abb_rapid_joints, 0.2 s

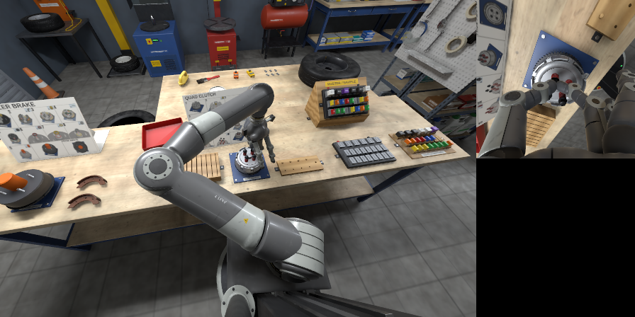R joints -70 71 -99 117 35 108 68, 508 59 133, 0 -1 -100, -87 -49 0, 0, tips 0 -10 172, 30 111 167, 0 10 175, -30 110 168. Torso joints 747. Camera 11 153 745, 58 -2 -82, -4 -100 0
MoveAbsJ [-70.3,71.4,-98.9,117.5,35.0,107.7,67.6], vmax, fine, tool0;
g_MoveTo 0.0;
Set_thumb [0.0,-9.6,171.7];
Set_index [30.3,111.3,167.1];
Set_middle [0.0,10.1,175.1];
Set_ring [-30.3,109.8,168.0];
Set_torso [746.6];

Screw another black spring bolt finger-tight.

MoveAbsJ [-70.2,71.8,-98.2,117.5,35.5,107.6,67.4], vmax, fine, tool0;
g_MoveTo 20.3;
Set_thumb [0.0,-23.7,176.2];
Set_index [30.3,123.4,158.3];
Set_middle [0.0,21.4,178.3];
Set_ring [-30.3,123.0,158.2];
